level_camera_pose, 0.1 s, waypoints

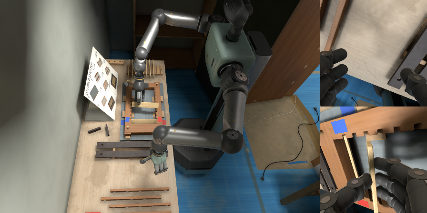R -32 1188 898, 3 87 -49, 6 49 87, 0, tips 0 -10 143, 23 8 146, 0 8 146, -23 8 146. L 80 1154 470, 0 100 1, -42 0 91, 72, tips 0 46 145, 23 -44 147, 0 -44 146, -23 -44 147. Base. Camera 1289, 7 81 59, 100 -9 0
R492797474503587451506549587000t500500500i500500500m500500500r500500500 L520788367500600501458500591072t500500500i500500500m500500500r500500500 B500500500

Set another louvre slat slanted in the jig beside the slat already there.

R490803466508584447496554584000t500524486i500486493m500486494r500485493 L520788368500600501459499591073i500499500r500499500 B499500499
